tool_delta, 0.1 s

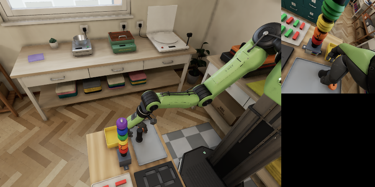R 20 692 431, 28 96 1, -96 28 -5, 58, tips 15 10 124, 24 83 125, 6 83 125, -10 41 66. Base. Camera 815, 3 69 72, 100 -5 0

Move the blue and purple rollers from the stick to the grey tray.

R519505450485519514501t500499500i500500500m500500500r500500500 B500500500
